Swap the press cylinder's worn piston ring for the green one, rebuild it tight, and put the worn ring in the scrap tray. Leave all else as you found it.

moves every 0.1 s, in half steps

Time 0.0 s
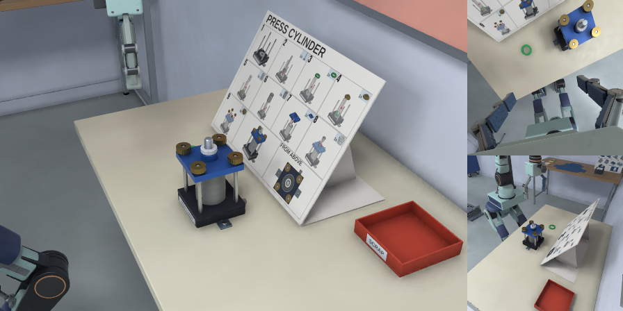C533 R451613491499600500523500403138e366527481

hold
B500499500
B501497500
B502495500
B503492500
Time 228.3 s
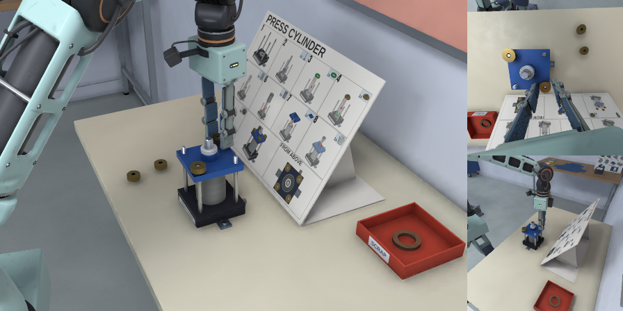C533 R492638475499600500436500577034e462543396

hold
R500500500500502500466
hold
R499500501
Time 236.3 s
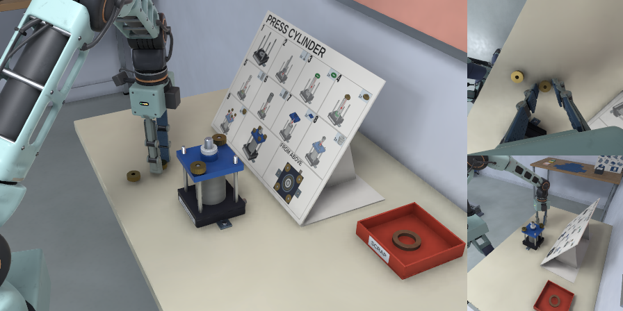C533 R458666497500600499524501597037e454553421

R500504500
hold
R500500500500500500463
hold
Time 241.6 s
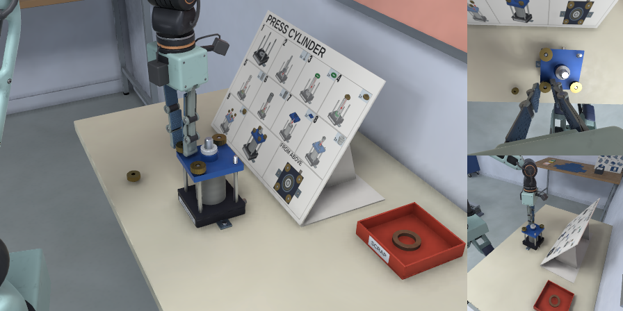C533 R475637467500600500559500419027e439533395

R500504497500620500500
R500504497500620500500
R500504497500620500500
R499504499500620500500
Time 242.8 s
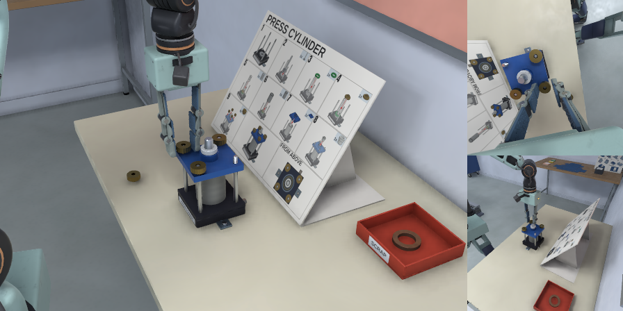C533 R475638467500600499412499452034e434533398

R500500500500406500500
R500500500500386500500
R500500500499384501500
R500500500499382501500
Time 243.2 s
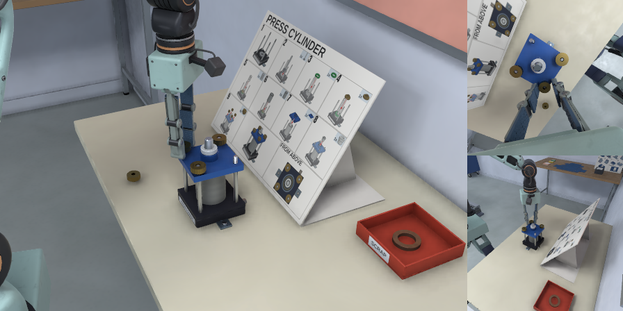C533 R475638467499600499478499402034e437533396

R500500500500382500500
R500500500500382500500
R500498500500382500500
R500500500500384500500
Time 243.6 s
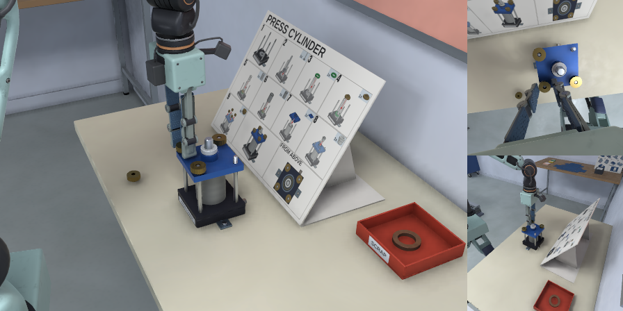C533 R475638467500600499553500415034e439533395

R500500500500382500500
R500500500500382500500
R500500500499382501500
R500500500499382501500
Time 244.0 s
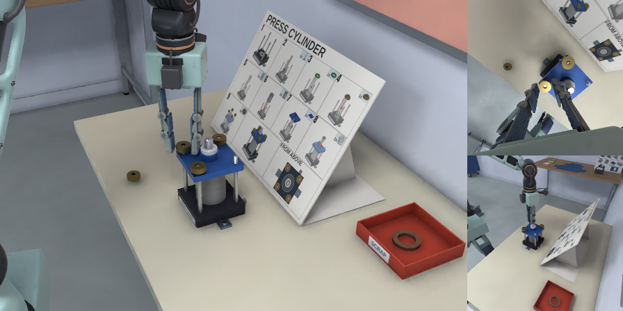C533 R475637467499600499600501500034e441533394

R501500501500380500500
R500498500500382500500
R499498499500384500500
R500500500500384500500
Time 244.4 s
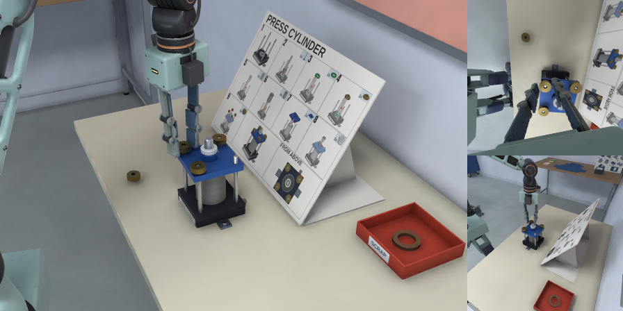C533 R475637467499600499562501578034e444534392

R500500500500382500500
R500500500500382500500
R500500500500384500500
R500500500500382500500
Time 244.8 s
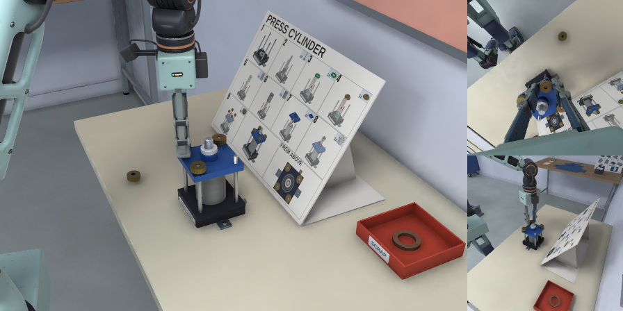C533 R475637467499600499490500600034e448535390

R500500500500390500466
R500500500500432500500
R500500500500476500500
hold
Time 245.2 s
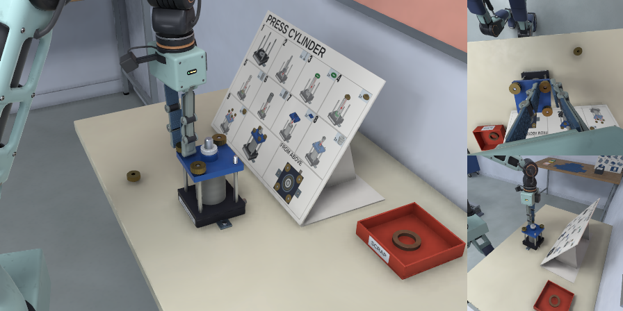C533 R475637467499600500441500580027e451535389

R500500500
R500500500500500500500
R500500500500508500500
R500500500500550500500
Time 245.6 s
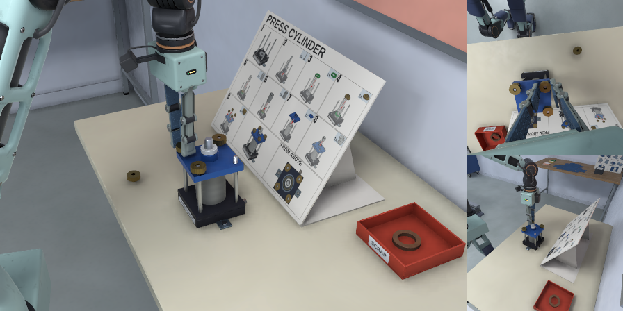C533 R475637467499600500447500585026e451535389

R500500500500594500500
R500500500500614500500
R501500499500618500500
R501500499500618500500
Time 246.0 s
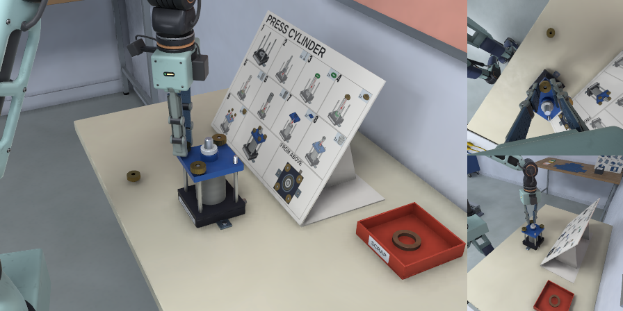C533 R475637467499600499529501596026e447534391

R500500497500618500500
R500500497500618500500
R500500497500618500500
R500500497500618500500
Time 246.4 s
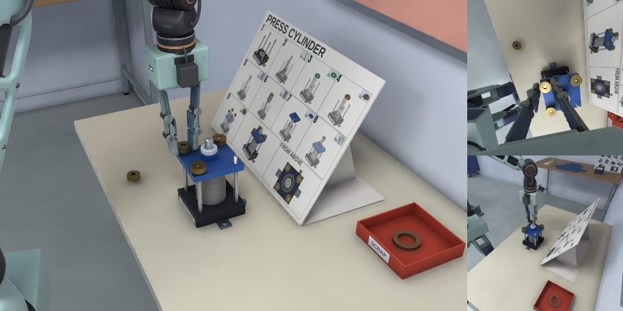C533 R475637468499600500593501538026e443533393

R500500497500618500500
R500500497500618500500
R500500497500616500500
R500500497500616500500
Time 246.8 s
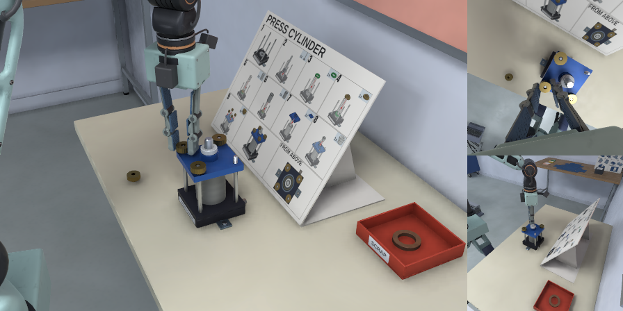C533 R475637467499600500587501451026e440533394

R500500497500620500500
R500500497499618501500
R500500497499618501500
R497500497500616500500
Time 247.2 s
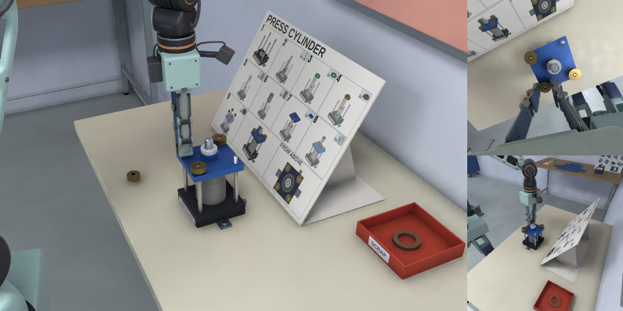C533 R475637467499600500517500401026e438533396

R499500499500618500500
R499500499500618500500
R499500499500618500500
R499500499500618500500
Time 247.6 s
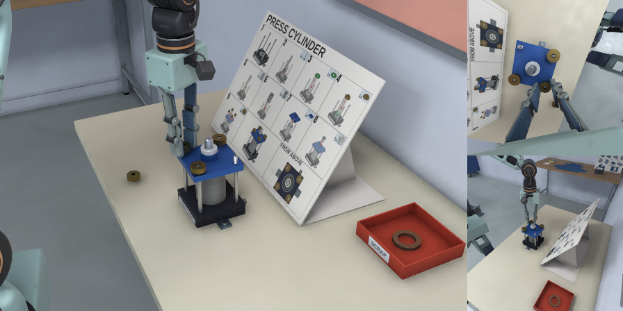C533 R475637467500600499434499425026e436533397

R499500499500610500500
R499500499500570500500
hold
hold
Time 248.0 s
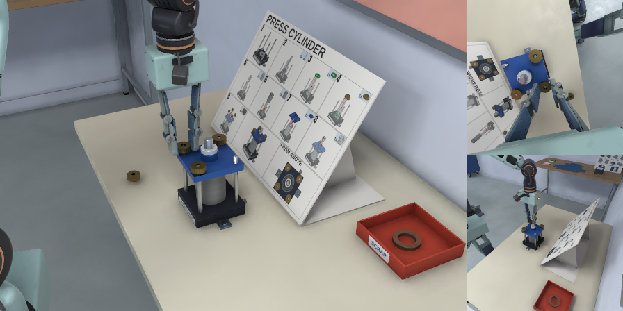C533 R475638467500600499409499459026e434533398

hold
R499500499500500500510
R499500499500500500507
hold
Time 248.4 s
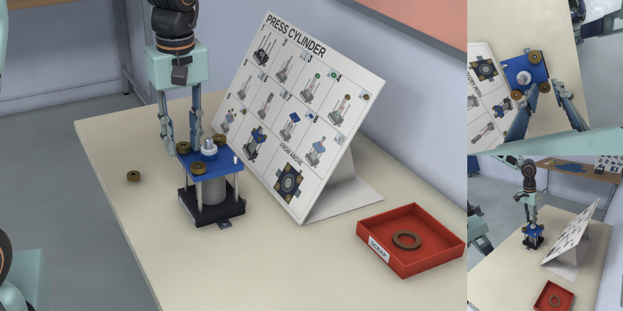C533 R475638467499600499409499459034e434533397

hold
R501500501500472500500
R501500501500424500500
R500500500500394500500
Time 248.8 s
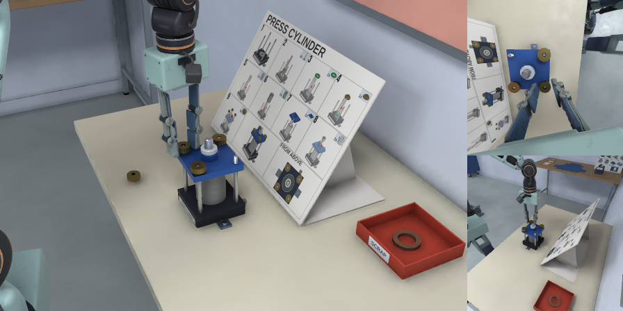C533 R475638467500600499430499428034e435533397

R500500500500384500500
R500500500500382500500
R500500500500384500500
R500500500500384500500
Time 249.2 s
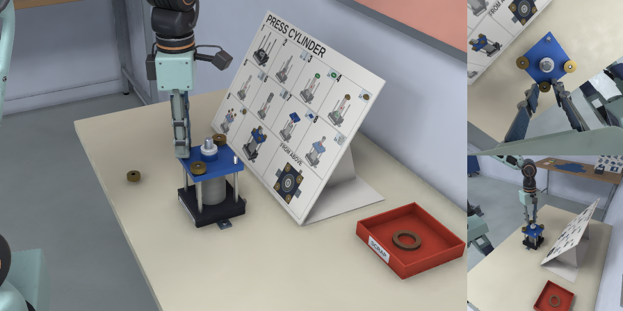C533 R475637467500600500501500400034e437533396

R500500500500382500500
R500500500500382500500
R500500500499384501500
R500500500497382500500
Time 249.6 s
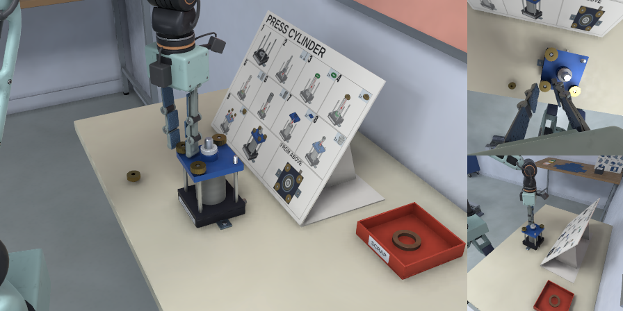C533 R475637467499600499585500447034e440533394

R500500500500382500500
R500500500500384500500
R500500500500382500500
R500500500500382500500
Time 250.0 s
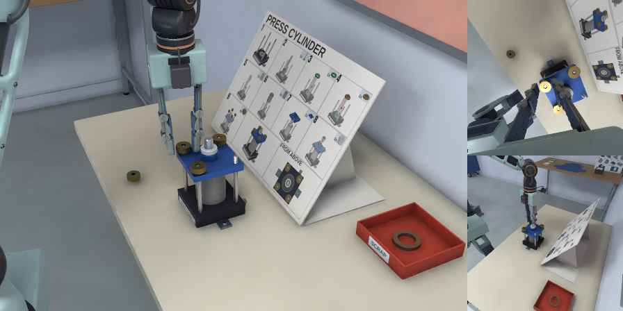C533 R475637467499600499594501533034e442533393

R500500500500382500500
R500500500500384500500
R500500500500384500500
R500500500500384500500
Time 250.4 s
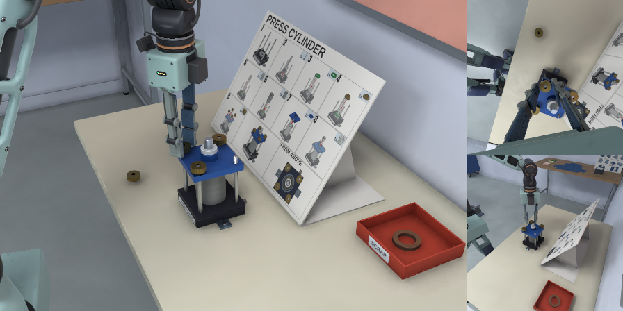C533 R475637467499600500533501594034e446534391

R500500500500382500500
R500500500500382500500
R500500500500382500500
R500500500500408500466
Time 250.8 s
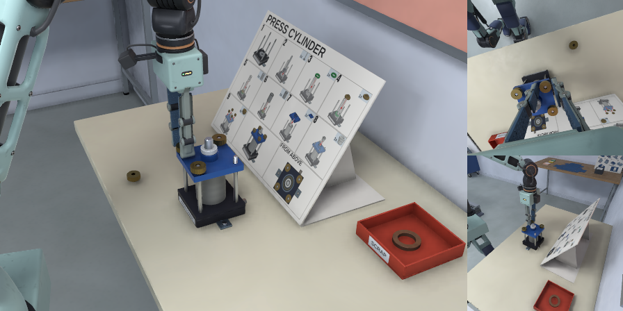C533 R475637467499600500457500590034e450535389

R500500500500456500500
hold
hold
hold
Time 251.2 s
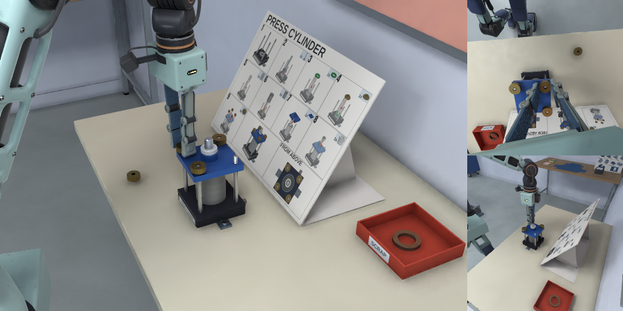C533 R475637467499600500440500580027e451535389

hold
R500500500500528500500
R500500500500574500500
R500500500500606500500
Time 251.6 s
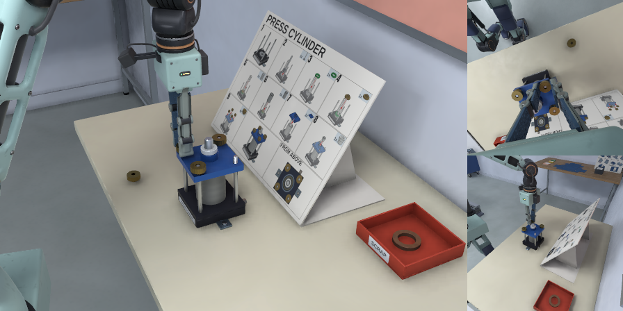C533 R475637467499600500474500596027e450535390

R501502499500616500500
R501502499500618500500
R501502499500618500500
R500502497500616500500
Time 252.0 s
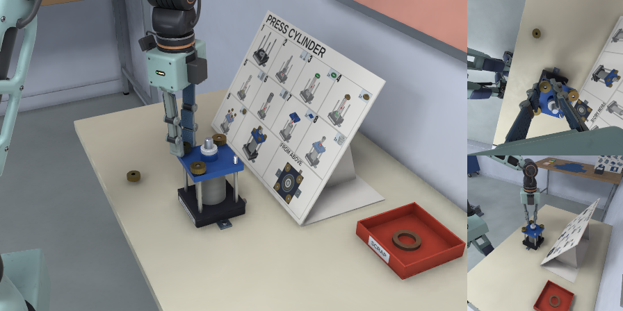C533 R475637467499600500559501581027e445534392

R500502497500618500500
R500502497500618500500
R500502497500618500500
R500502497500618500500
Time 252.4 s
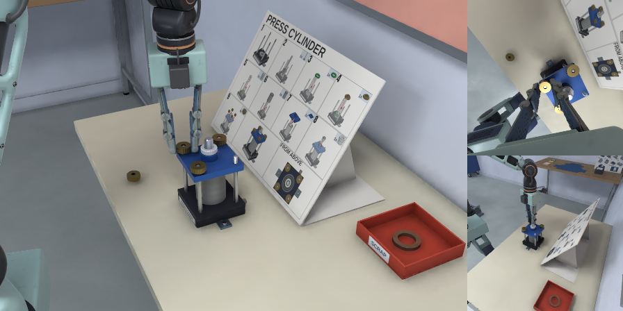C533 R475637468499600500600501505027e442533393

R500502497500616500500
R500502497500618500500
R500502497499620501500
R500502497499618501500
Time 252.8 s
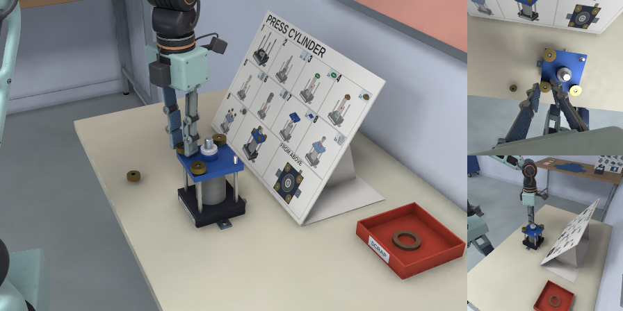C533 R475637467499600500566500425027e439533395

R500502497500618500500
R499502496500618500500
R499502499500618500500
R499502499500618500500
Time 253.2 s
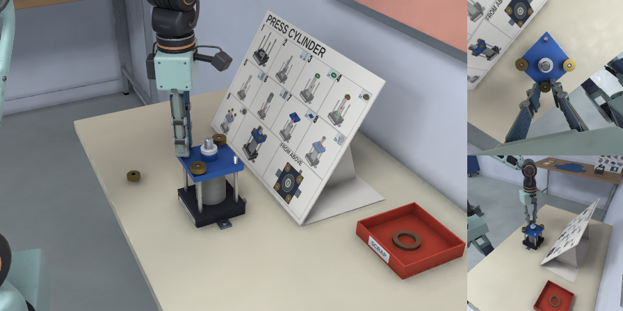C533 R475638467500600499483499401027e437533396

R499502499500616500500
R499500499500618500500
R499500499500620500500
R499500499500592500510
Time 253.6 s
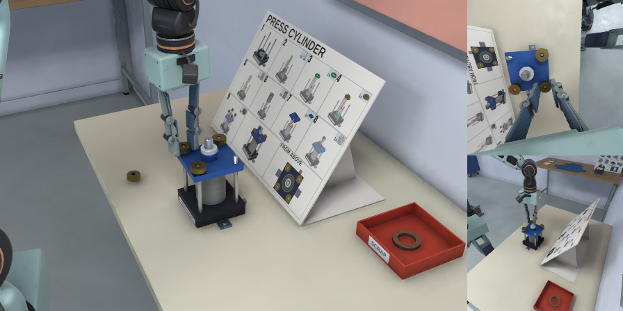C533 R475638467500600499414499449027e435533397

R499500499500544500507
hold
hold
R501500501500472500500
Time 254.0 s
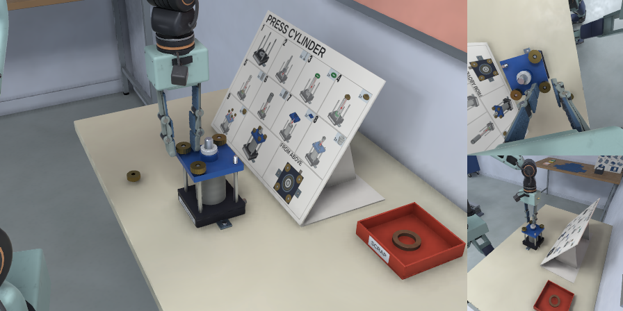C533 R475638467500600499410499456034e434533398

R501500501500424500500
R500500500500392500500
R500500500500384500500
R500500500500384500500
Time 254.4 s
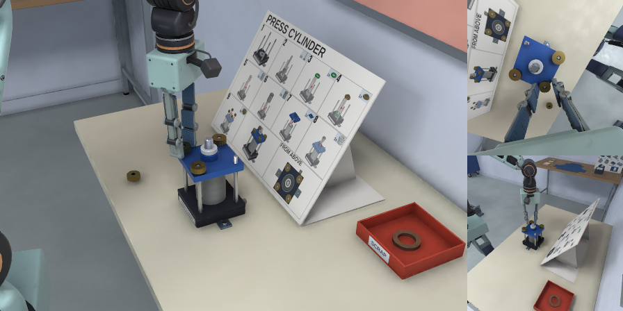C533 R475638467500600499467499405034e436533397

R500502500500382500500
R500500500499382501500
R500500500499380501500
R500500500500382500500
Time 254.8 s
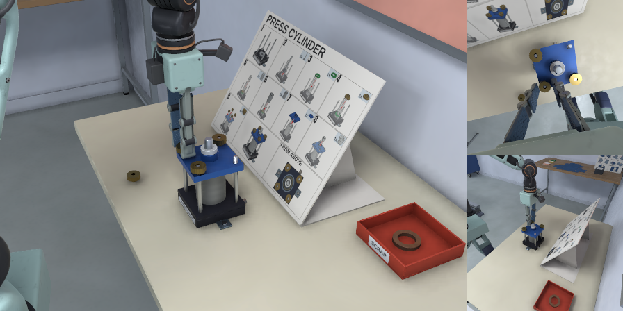C533 R475638467500600499554500416034e438533395

R500500500500384500500
R500500500500384500500
R500502500500382500500
R500500500500382500500
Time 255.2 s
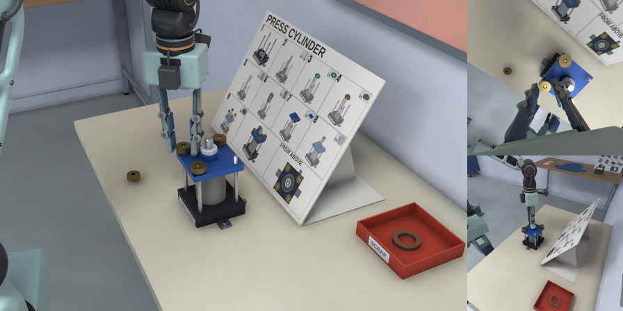C533 R475638467500600500599500488034e441533394

R500500500499382501500
R500500500500382500500
R500500500500382500500
R500500500500382500500
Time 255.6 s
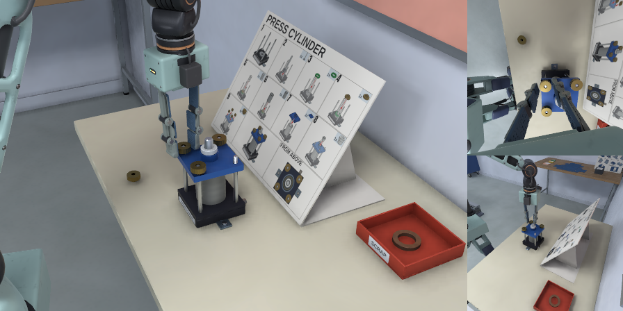C533 R475637467499600500571501571034e444534392

R500500500500382500500
R500500500500382500500
R500500500500384500500
R500500500500384500500
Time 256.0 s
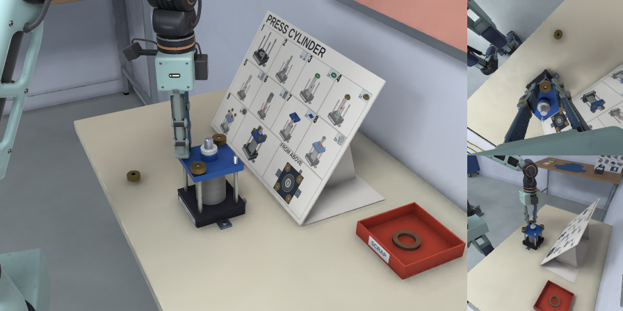C533 R475637467499600500490500599034e448534390

R500500500500382500500
R500500500500408500500
R500500500500456500500
hold
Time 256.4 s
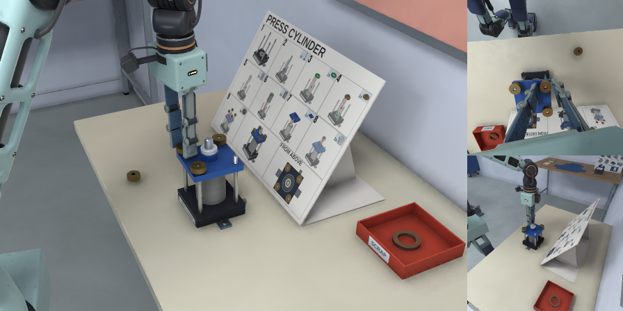C533 R475637467499600500440500580034e451535389

hold
hold
R500500500500502500466
hold
hold
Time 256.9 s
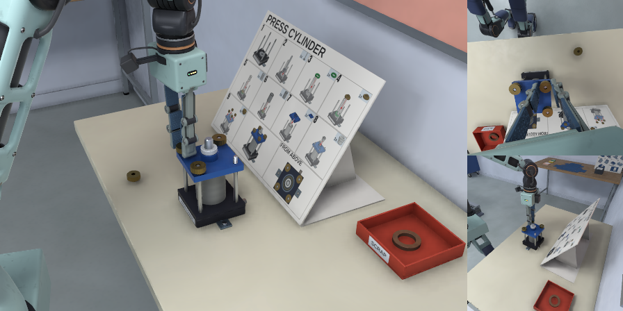C533 R475637467499600500441500581028e451535389

hold
hold
hold
R501500499500526500500
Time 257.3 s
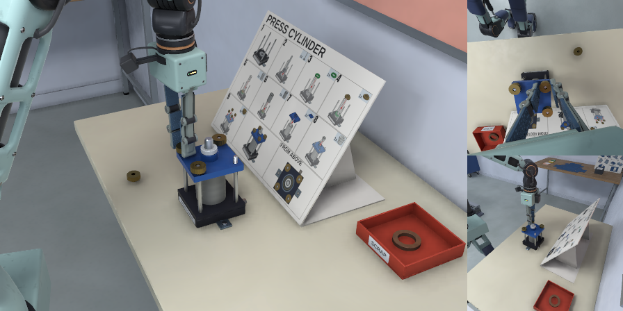C533 R475637467499600500441500581027e451535389

R500500500500574500500
R501500499500608500500
R501500499500616500500
R501500499500618500500
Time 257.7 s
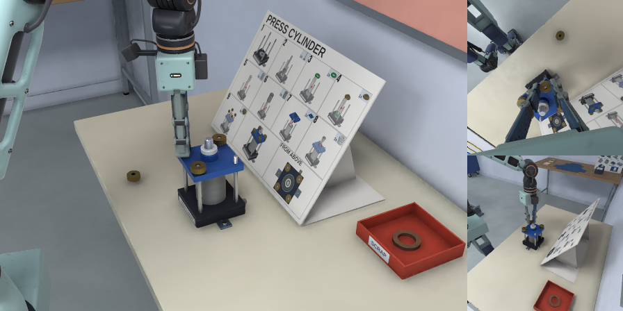C533 R475637467499600500506500600027e447534391

R501500499500618500500
R500500497500620500500
R500500497500618500500
R500500497500618500500
